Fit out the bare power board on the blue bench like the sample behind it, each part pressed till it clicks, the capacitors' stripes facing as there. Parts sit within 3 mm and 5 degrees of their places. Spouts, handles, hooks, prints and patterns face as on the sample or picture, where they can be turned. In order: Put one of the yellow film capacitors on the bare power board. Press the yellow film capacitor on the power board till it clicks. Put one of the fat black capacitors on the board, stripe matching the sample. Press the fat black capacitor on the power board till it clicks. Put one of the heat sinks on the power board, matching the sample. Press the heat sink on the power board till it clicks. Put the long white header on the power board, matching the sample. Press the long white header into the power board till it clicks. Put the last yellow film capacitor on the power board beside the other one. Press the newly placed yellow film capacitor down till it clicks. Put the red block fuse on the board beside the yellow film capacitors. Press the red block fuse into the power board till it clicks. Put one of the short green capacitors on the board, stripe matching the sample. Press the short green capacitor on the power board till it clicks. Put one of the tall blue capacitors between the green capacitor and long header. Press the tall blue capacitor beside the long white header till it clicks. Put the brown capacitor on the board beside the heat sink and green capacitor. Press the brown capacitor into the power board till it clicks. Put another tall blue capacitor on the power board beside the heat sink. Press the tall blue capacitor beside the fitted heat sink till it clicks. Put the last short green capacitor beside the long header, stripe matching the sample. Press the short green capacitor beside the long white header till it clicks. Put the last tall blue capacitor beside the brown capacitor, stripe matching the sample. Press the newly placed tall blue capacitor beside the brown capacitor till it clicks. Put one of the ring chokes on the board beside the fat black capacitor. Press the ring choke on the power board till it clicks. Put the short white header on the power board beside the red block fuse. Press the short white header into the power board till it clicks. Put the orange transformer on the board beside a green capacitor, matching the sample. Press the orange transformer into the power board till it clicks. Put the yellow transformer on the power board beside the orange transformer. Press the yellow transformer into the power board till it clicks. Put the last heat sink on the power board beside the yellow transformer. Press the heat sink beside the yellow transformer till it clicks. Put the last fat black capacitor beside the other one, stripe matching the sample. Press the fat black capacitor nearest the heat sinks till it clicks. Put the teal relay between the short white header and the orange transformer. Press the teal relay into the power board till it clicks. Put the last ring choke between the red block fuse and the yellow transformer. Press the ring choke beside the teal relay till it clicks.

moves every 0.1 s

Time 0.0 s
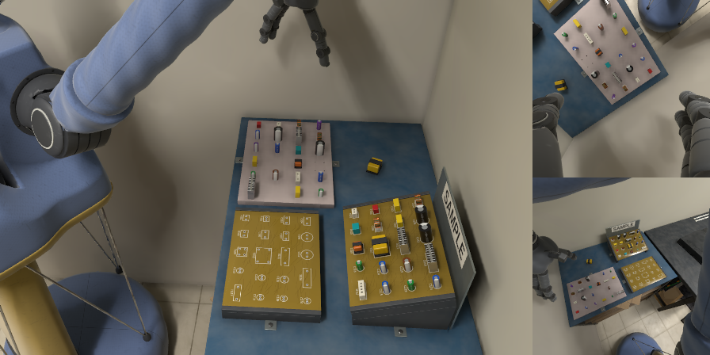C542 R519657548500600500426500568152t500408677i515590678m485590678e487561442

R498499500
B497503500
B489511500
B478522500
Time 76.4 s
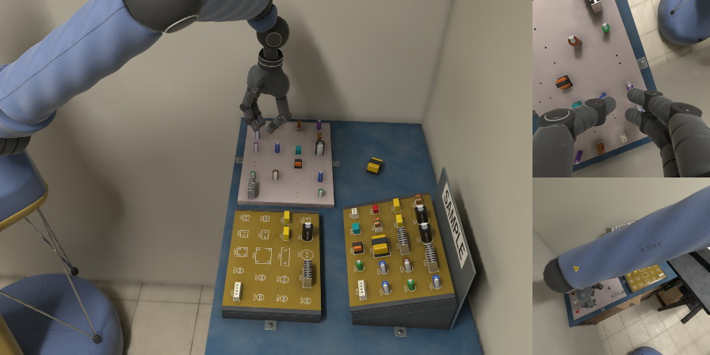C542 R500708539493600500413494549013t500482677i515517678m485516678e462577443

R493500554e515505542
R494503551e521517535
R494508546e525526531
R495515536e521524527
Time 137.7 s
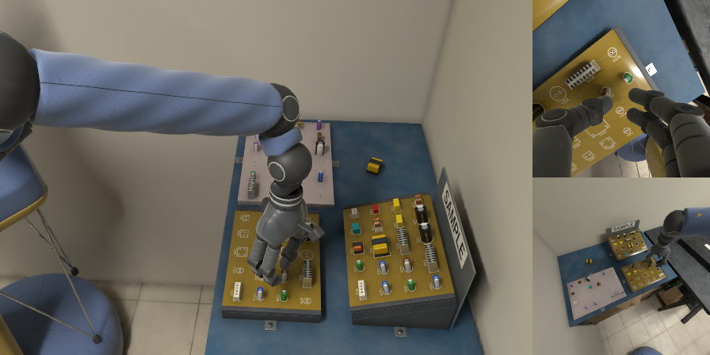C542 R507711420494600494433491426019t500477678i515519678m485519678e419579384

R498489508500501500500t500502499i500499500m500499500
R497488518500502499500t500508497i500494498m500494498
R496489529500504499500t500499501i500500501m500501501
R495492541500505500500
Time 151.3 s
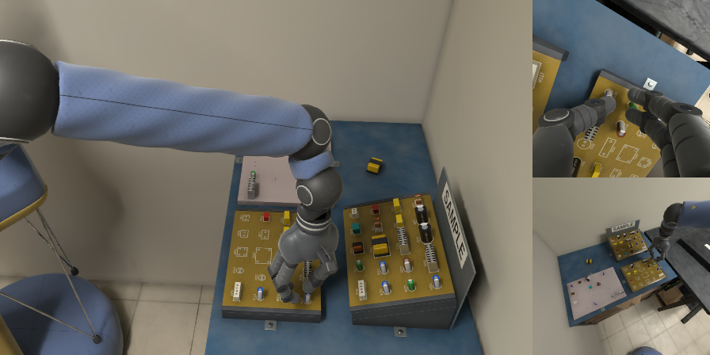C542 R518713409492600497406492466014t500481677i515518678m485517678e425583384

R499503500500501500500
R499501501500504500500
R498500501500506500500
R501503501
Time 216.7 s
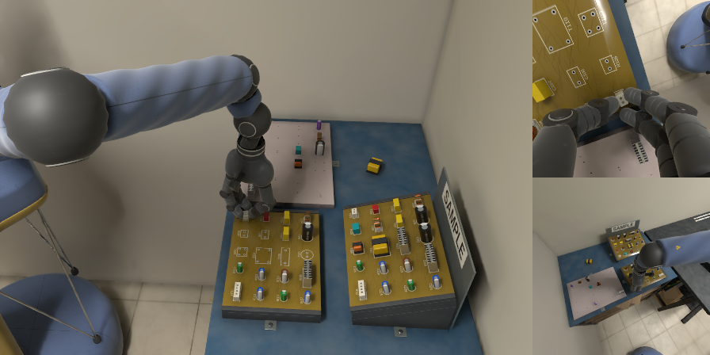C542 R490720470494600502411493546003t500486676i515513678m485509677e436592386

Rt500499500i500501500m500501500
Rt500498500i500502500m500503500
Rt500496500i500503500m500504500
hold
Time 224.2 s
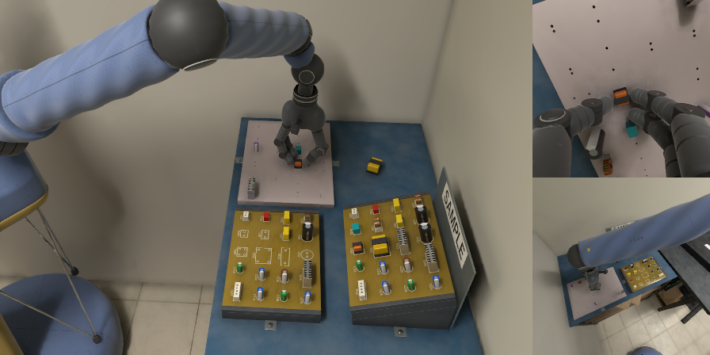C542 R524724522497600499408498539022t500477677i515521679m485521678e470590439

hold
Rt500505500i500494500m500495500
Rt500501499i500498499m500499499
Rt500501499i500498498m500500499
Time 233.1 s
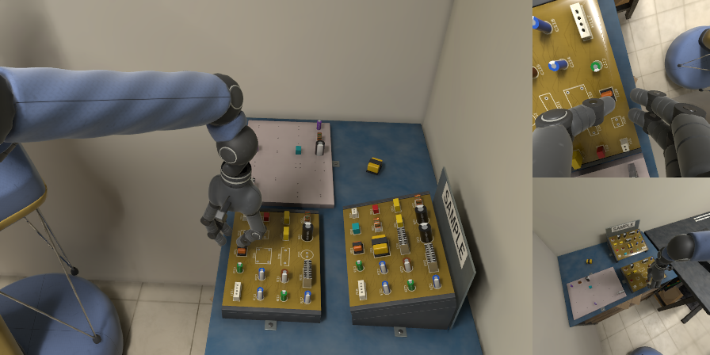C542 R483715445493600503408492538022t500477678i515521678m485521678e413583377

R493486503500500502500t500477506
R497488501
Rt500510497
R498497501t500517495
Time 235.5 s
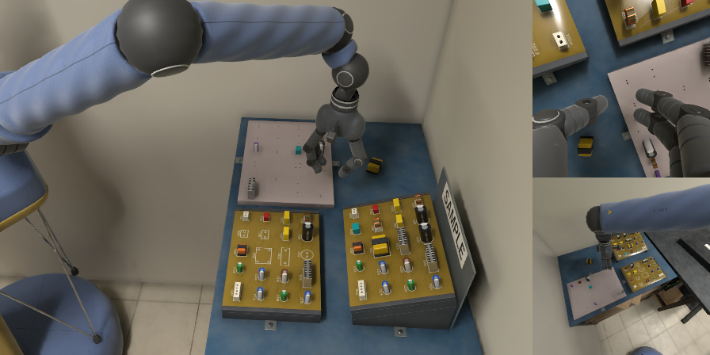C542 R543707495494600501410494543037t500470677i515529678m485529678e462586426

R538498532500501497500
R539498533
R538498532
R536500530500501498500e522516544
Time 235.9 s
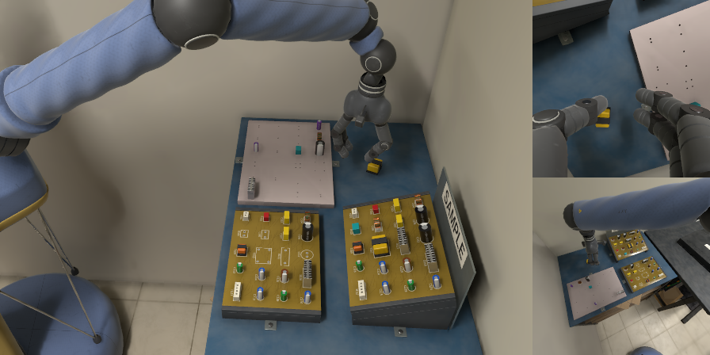C542 R560708509495600501410496544037t500470677i515529678m485529678e470587449

R533502528
R529505523
R522507519501500498500
R513508511
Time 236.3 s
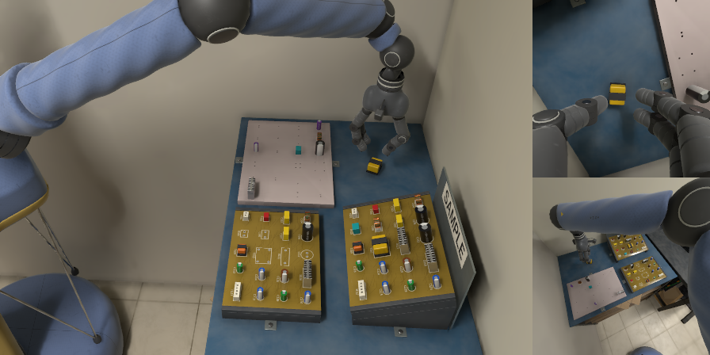C542 R572712519496600501411496545037t500470677i515529678m485529678e477593465

R506508505
R502505502
hold
R498498501
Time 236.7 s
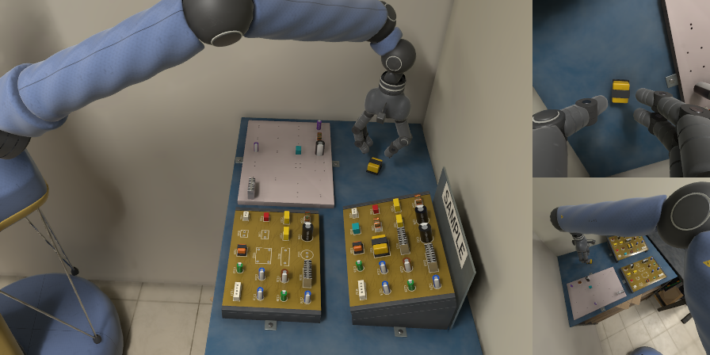C542 R574714520497600501411497545037t500470677i515529678m485529678e479595466

hold
hold
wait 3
R498498499
hold
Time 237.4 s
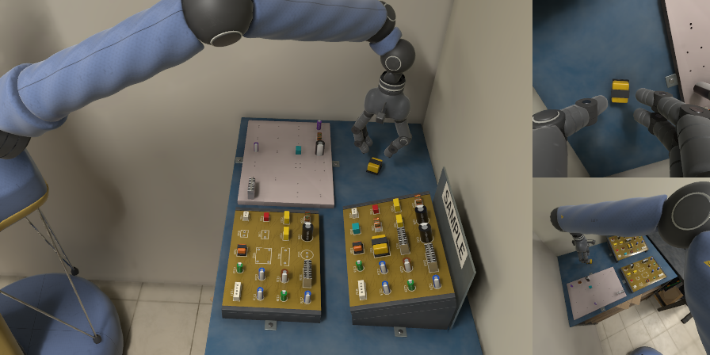C542 R574714520497600501411497545037t500470677i515529678m485529678e478595466

hold
R499498499
R499501499
R498505500
R498510500
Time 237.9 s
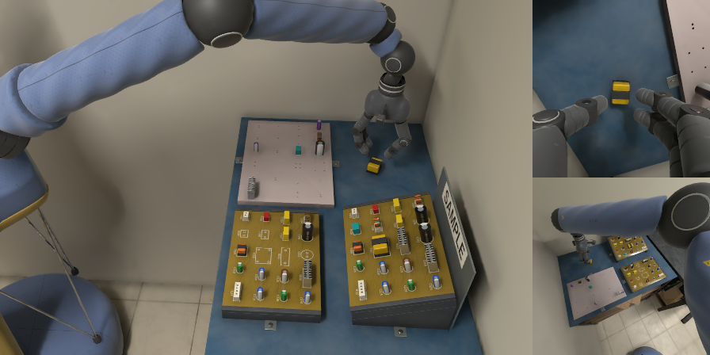C542 R574715520497600501411497545037t500470677i515529678m485529678e479596466

R499515499499500500500
R499517499
R498515500
R498511499
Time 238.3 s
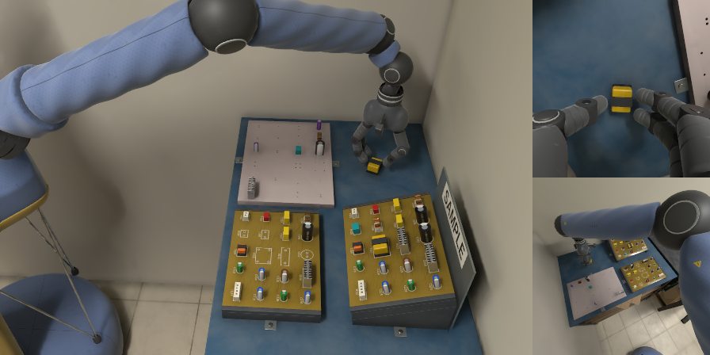C542 R574723520497600500411497545037t500470677i515529678m485529678e481599466

R498507499
R498502500
hold
hold
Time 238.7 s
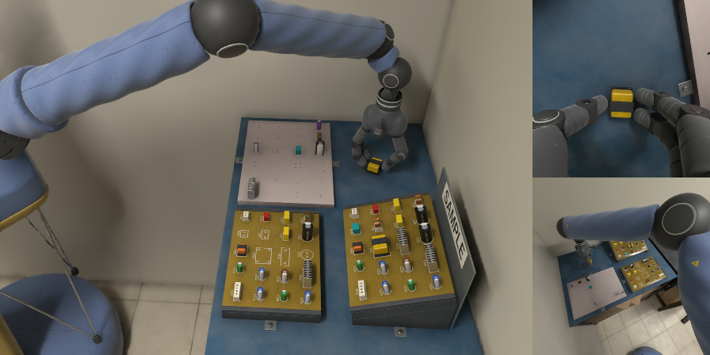C542 R574725520497600500411497545037t500470677i515529678m485529678e481600466

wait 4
R498498501t500505500i500495500m500495500
hold
Rt500505500i500495500m500495500
Rt500501500i500500499m500500499
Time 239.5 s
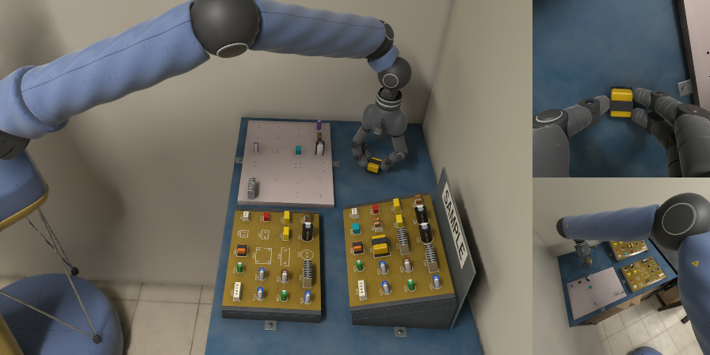C542 R574725520497600500411497545029t500473677i515525678m485525678e481600466

Rt500503499i500499499m500499499
Rt500504498i500498499m500498499
R499498500t500505498i500496499m500496499
Rt500504499
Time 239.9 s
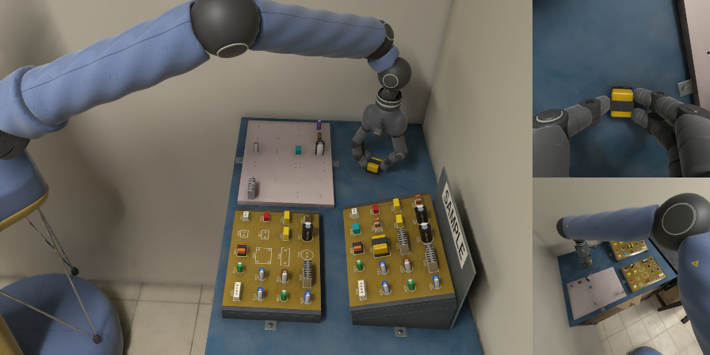C542 R574725520497600500411497545028t500475676i515525677m485525677e481600466

hold
hold
R498496500
R498492500
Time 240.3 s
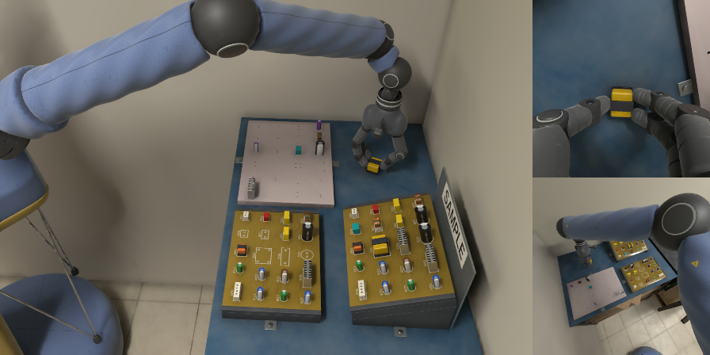C542 R574725520497600500411497545028t500474676i515525677m485525677e481600466

R498487500
R499484500
R499487499
R498492499
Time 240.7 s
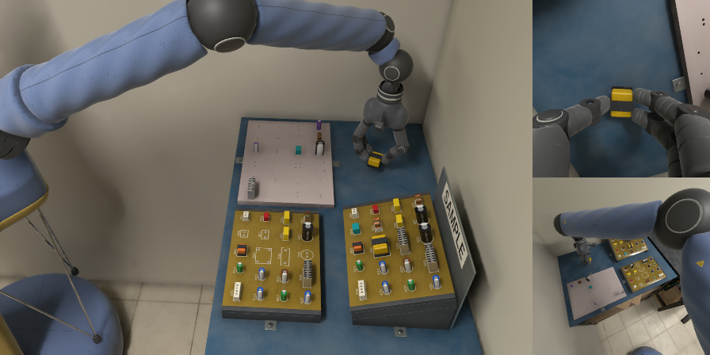C542 R574720520497600500411497545028t500474676i515525677m485525677e480598466

hold
hold
hold
R498492500
R497485499
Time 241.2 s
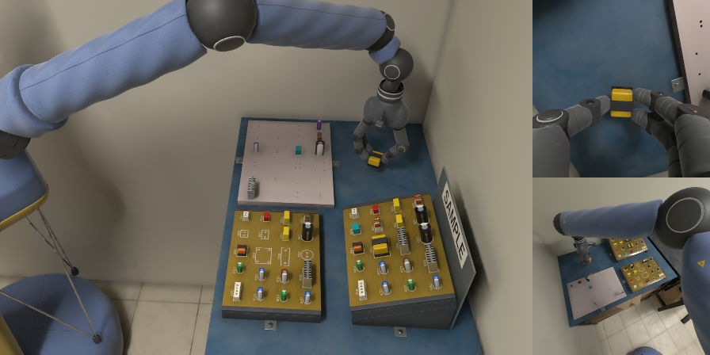C542 R574720520497600500411497545028t500474676i515525677m485525677e480597466

R494476495500498500500
R489471490500497500500
R480471481500496500500
R472475471500495500500
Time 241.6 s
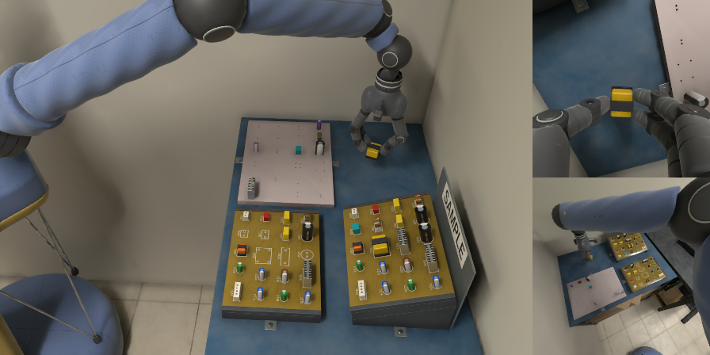C542 R569709515497600500409497541028t500474676i515525677m485525677e475590460

R466483464500495500500
R463491462499495501500
R462496461499495501500e485498455
R463497462499494501500
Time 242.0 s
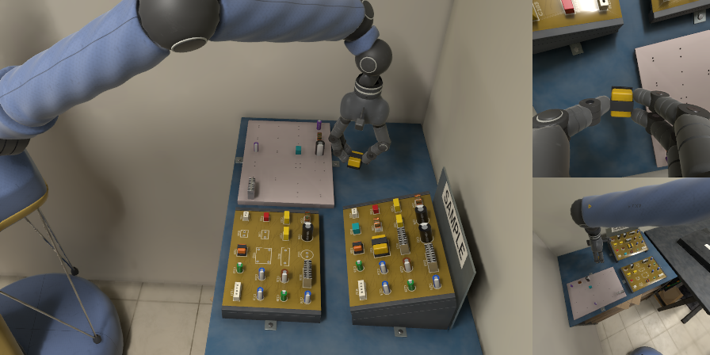C542 R556704501498600500406498535028t500474676i515525677m485525677e466584438

R463498462499495501500
R463498463499495501500e478494464
R463498463500495501500e474487472
R464497463500495501500e474489472
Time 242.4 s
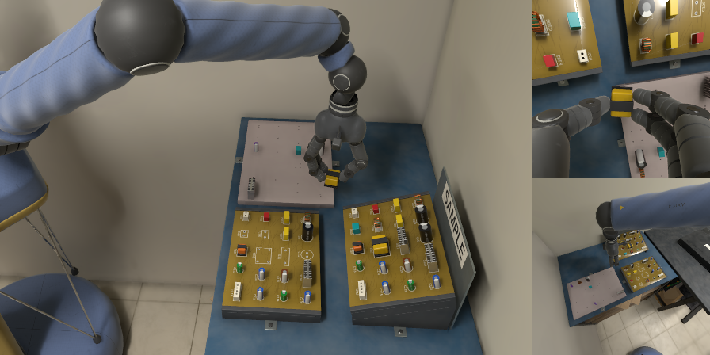C542 R539704482498600500403498526028t500474676i515525677m485525677e454580419

R464497463499495501500e476495469
R465498463499495501500e476498469
R464499463499495501500e473498470
R462498462499494501500e470496470
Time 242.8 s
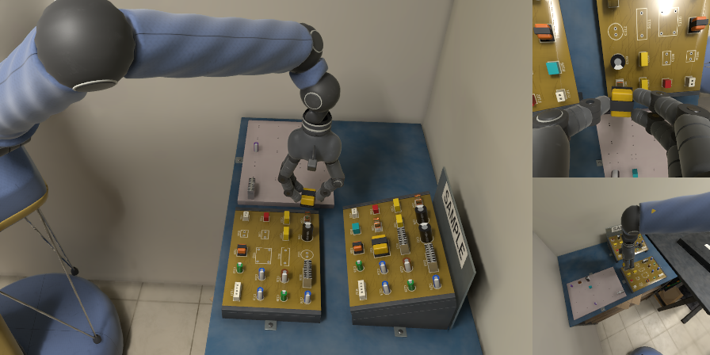C542 R525704468497600500402497519028t500474676i515525677m485525677e440578404

R463497462499494501500e468495472
R462498461499495501500e467495474
R464503463499495501500e469497477
R467507465499495500500e472498479
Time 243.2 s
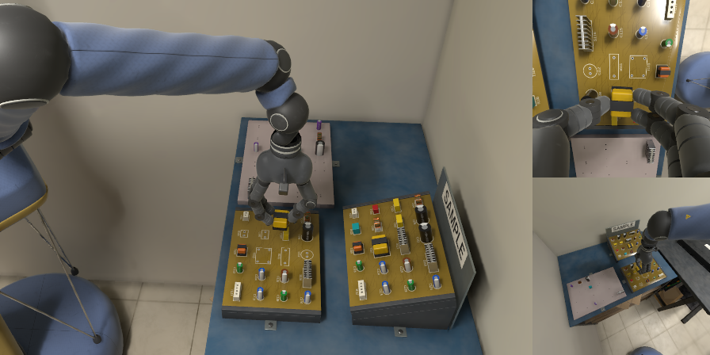C542 R509704451497600500401497511028t500474676i515525677m485525677e424576391

R475514474e485510478
R484520484500498501500e498517483
R492522492e506515491
R497517498
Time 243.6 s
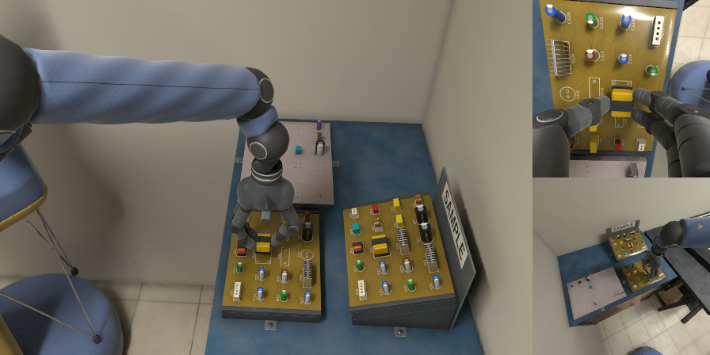C542 R500713440497600500400497506028t500474676i515525677m485525677e419580383

R498510501499500500500
R498504501
hold
hold
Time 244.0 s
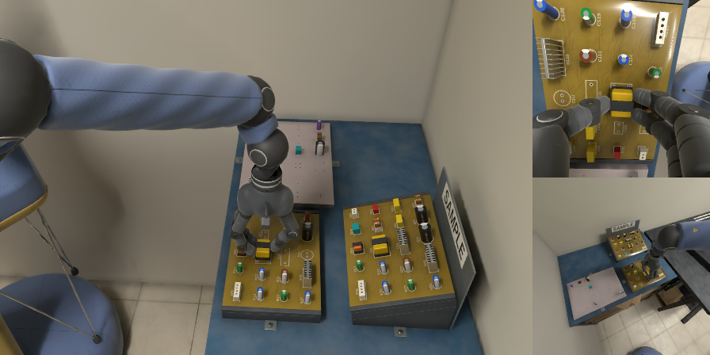C542 R500717441497600499400497506028t500474676i515525677m485525677e421582383

R499499499
R499501499500499499500
R499502500
R498502500500500500500
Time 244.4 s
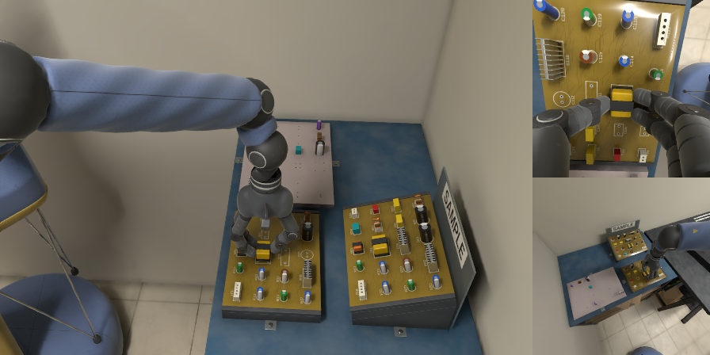C542 R500718440497600499400497505028t500474676i515525677m485525677e421582383

R498501500
R499500500
hold
hold
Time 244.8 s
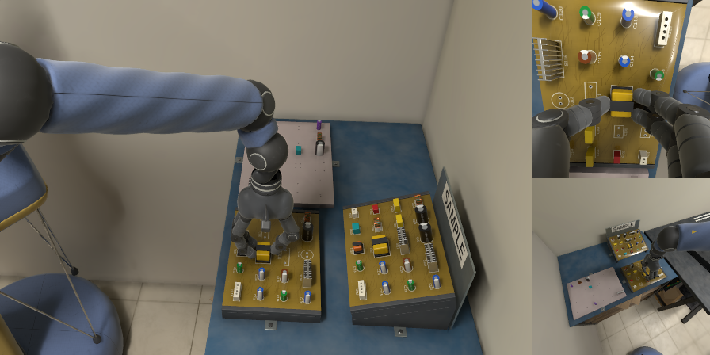C542 R500719440497600499400497505028t500474676i515525677m485525677e422582383

Rt500503499i500498500m500498500
Rt500501500i500499500m500499500
Rt500499500i500501500m500501500
Rt500498500i500502500m500502500
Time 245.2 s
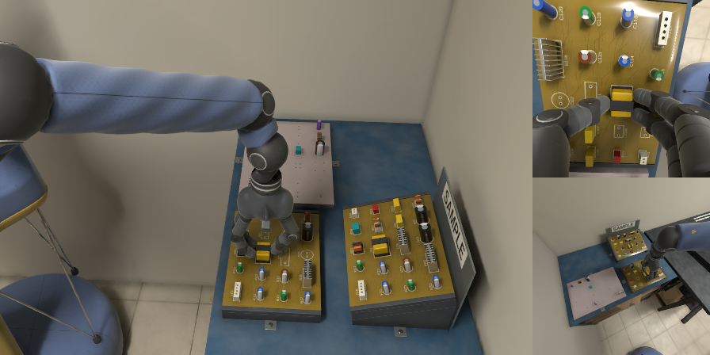C542 R500718440497600499400497505030t500473677i515525678m485526678e422582383

Rt500497500i500503500m500503500
Rt500498500
Rt500498500i500501500m500501500
Ri500501500m500501500
Rt500499500
R498493501
R498488501
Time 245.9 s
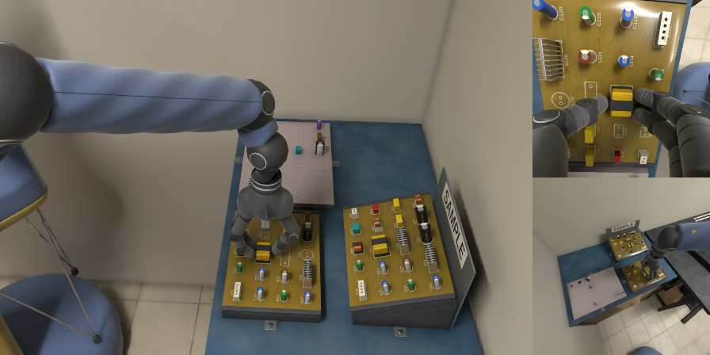C542 R500718440497600499400497505036t500470677i515528678m485528678e421582383

R497484500500500502500
R497484500501500503500
R498489500501500503500
hold
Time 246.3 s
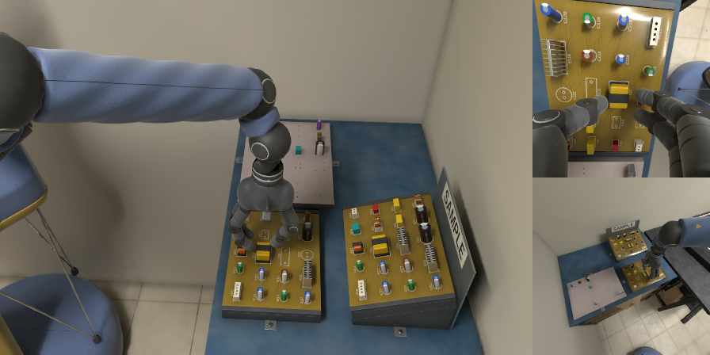C542 R499712440494600500400494505036t500470677i515528678m485528678e420580384

hold
hold
R488498501500500501500
R478499501500500502500
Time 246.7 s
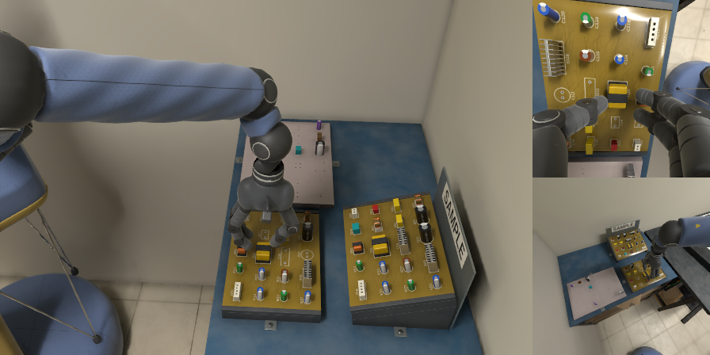C542 R497712441492600500400492505036t500470677i515528678m485528678e419579384

R481500501
R489501500
R495502500
R498503500
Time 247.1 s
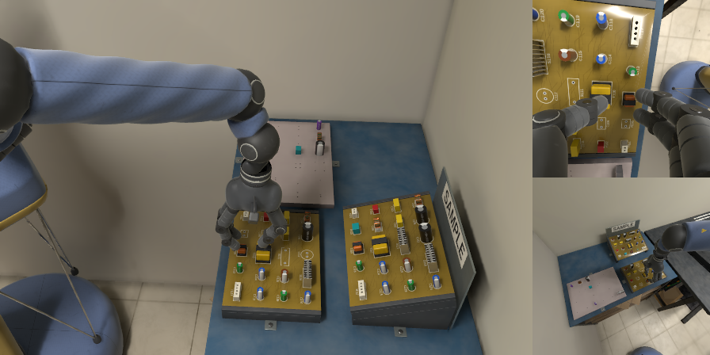C542 R492713441491600500400491505036t500470677i515528678m485528678e417579383

R502504500
R505506500
R506510500t500497501
R506514499t500494502
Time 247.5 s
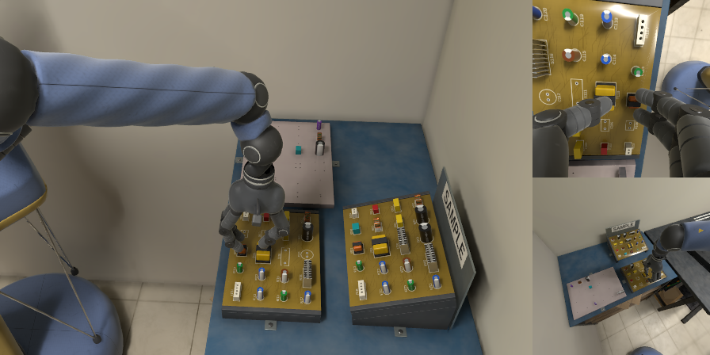C542 R494714441492600500400492505030t500476674i515528678m485528678e419580383

R505517499t500490504
R503518499t500486505
R499517499t500481508
R495514500t500476510
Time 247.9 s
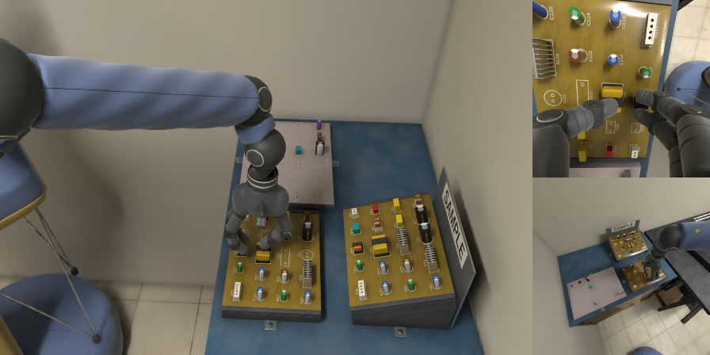C542 R496716440494600500400494505022t500484669i515528678m485528678e421582382

R488506500t500473511
R484497501t500471510
R487491501t500473508
R493486501t500478505
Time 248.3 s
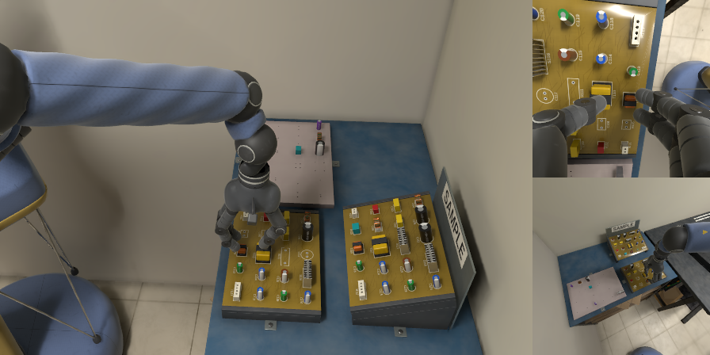C542 R492713441493600500400493505044t500462679i515528678m485528678e416579382

R497488501t500491501
R498492501t500511497
Rt500517496
hold
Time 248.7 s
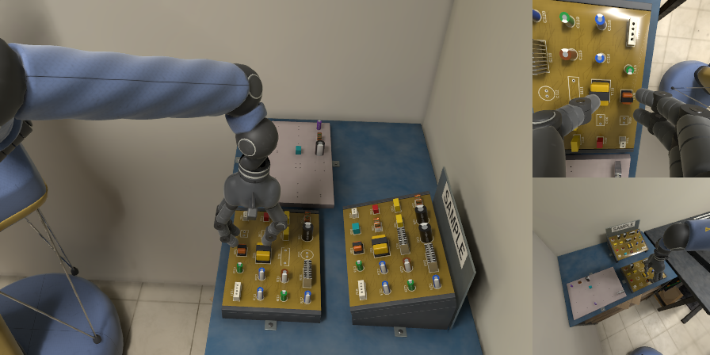C542 R491710441492600500400492505047t500459679i515528678m485528678e415578383

Rt500507498
hold
hold
Rt500501500
R499499500
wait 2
R498499500
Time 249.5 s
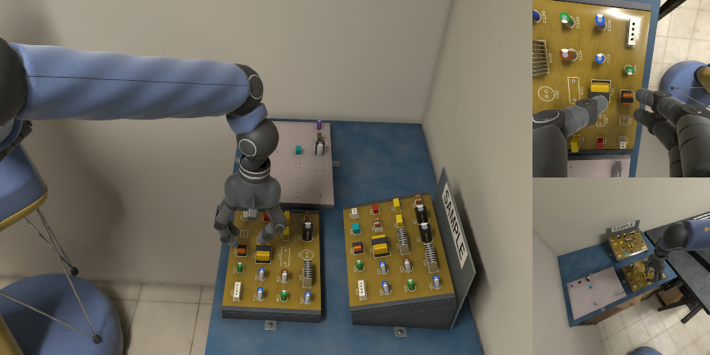C542 R491711441491600500401491505036t500470676i515528678m485528678e416578383

R498497501t500505500i500496500m500496500
R498493504
R499489510t500505500i500496500m500496500
R499488519t500505500i500496500m500496500
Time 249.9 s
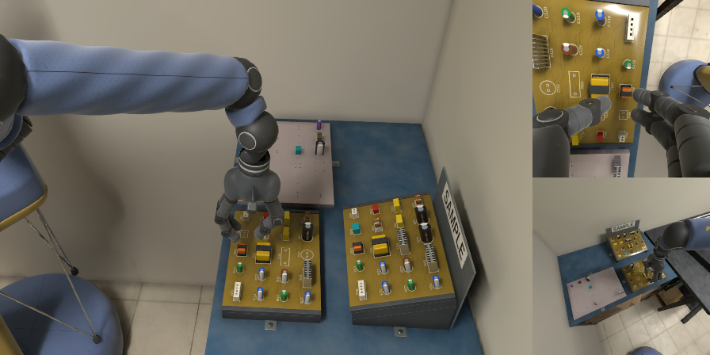C542 R491708444491600500401491505027t500475676i515524678m485524678e416577383

R500490529500500499500t500503499i500498499m500498499
R500493539t500516494i500488496m500488496
R500495546500500499500t500503499i500498499m500498499
R499497549t500513495i500490497m500490497
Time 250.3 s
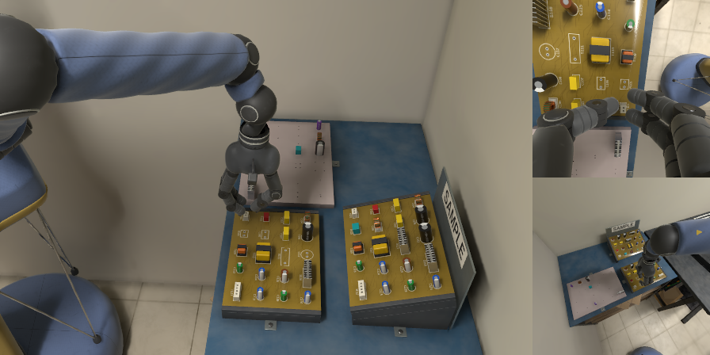C542 R492705461493600499400493505011t500484674i515518676m485518676e423577388

R499499550501500499500t500492504i500504503m500504503
R499500550t500493503e528505520
R499502547501500499500
R499504544
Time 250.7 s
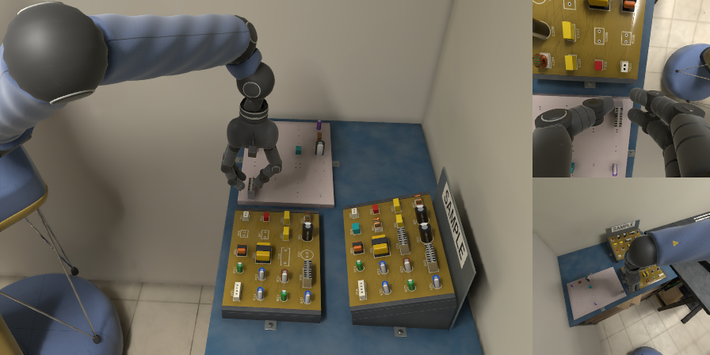C542 R492706483494600499400494505019t500479676i515521678m485521678e435578398

R499509537501500499500
R500513529
R499514519501500499500
R499512509
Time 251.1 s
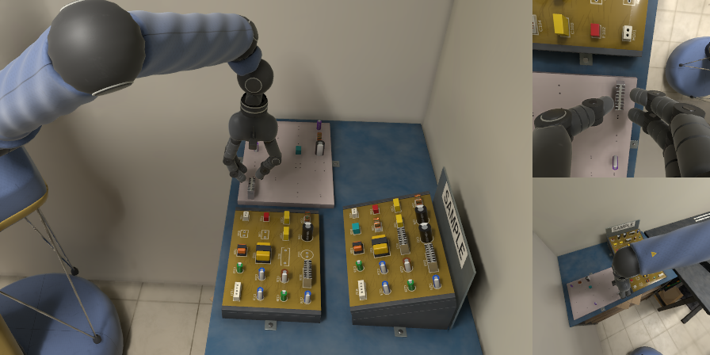C542 R492712494495600499400495505020t500478676i515521678m485521678e445581407

R498508503
R498503501
R499501501
hold
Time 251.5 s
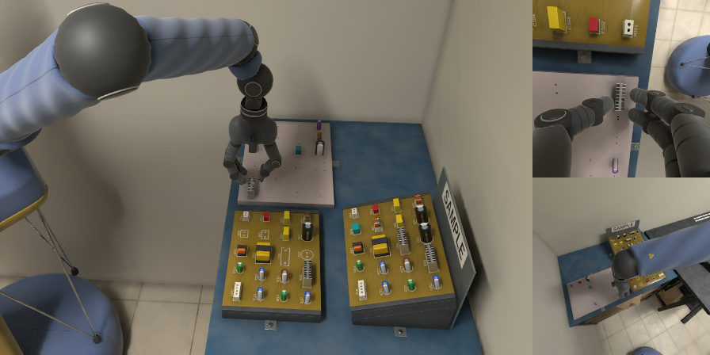C542 R492714494495600499400495505020t500478676i515521678m485521678e447582407

hold
R498498500
hold
hold
R499502499
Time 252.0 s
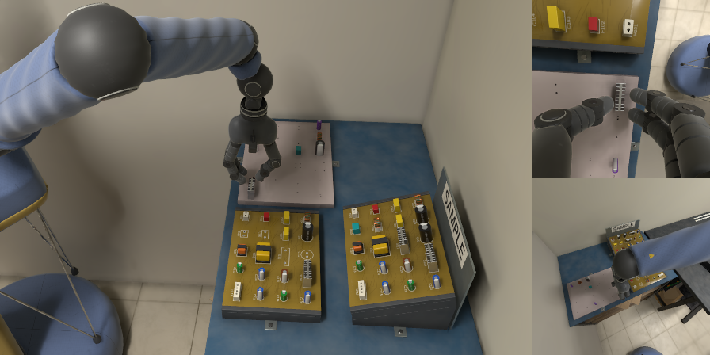C542 R492714494495600500400495505020t500478676i515521678m485521678e447582407

R499507499
R499511500500500499500
R498514500
R498512499
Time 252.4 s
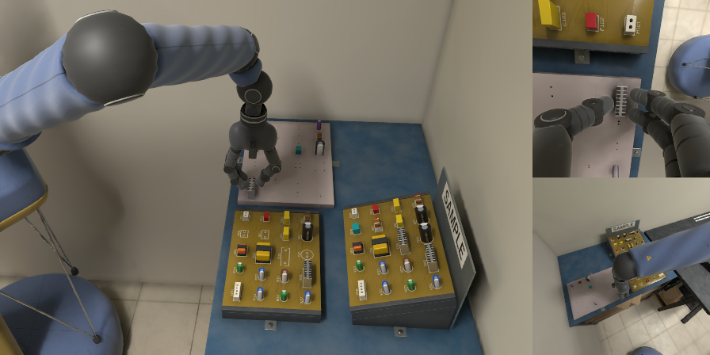C542 R492719494496600500400496505020t500478676i515521678m485521678e449585407

R499508499
R498503500
hold
hold
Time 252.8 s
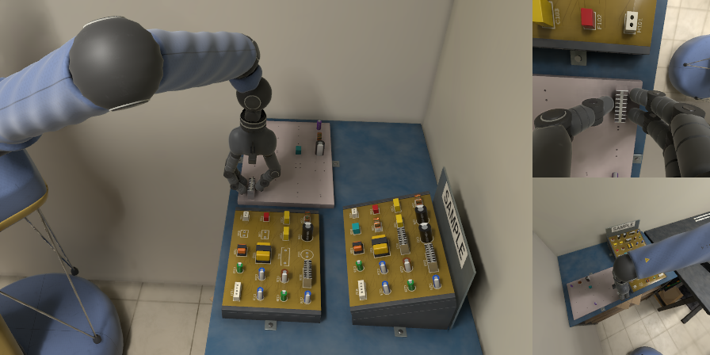C542 R492722494496600500400496505020t500478676i515521678m485521678e450587407

hold
Rt500504501i500495500m500495500
Ri500494500m500494500
Rt500505500
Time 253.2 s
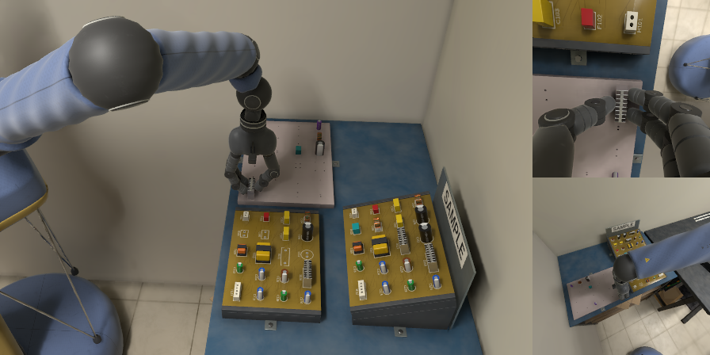C542 R492722494496600500400496505014t500481677i515517679m485517679e450587407

Rt500503499i500498499m500498499
Rt500503498i500498499m500498499
hold
Rm500498499
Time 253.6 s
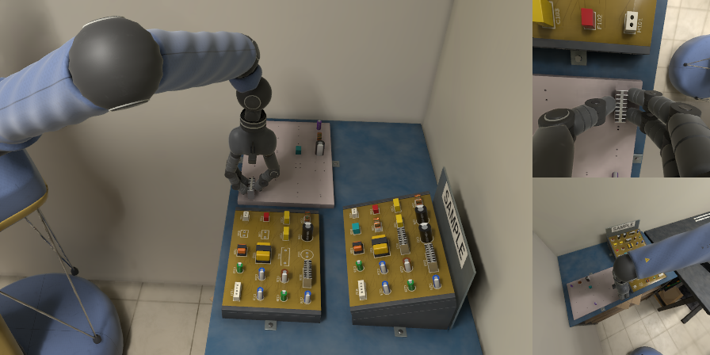C542 R492722494496600500400496505013t500481677i515517678m485517678e450587407

hold
R499498500
R499494500
R499490500
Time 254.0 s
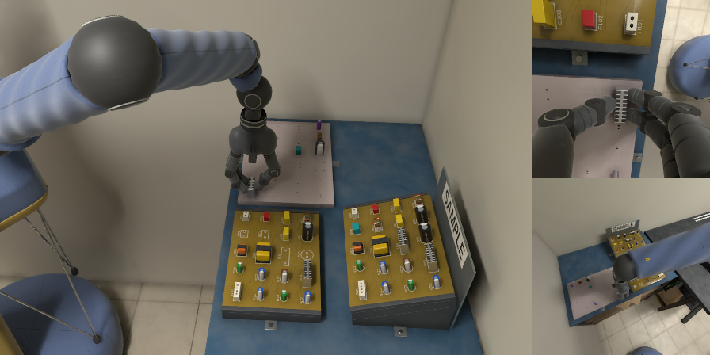C542 R492721494496600500400496505013t500481676i515517678m485517678e450586406

R498486500
R498485500
R499490500
hold
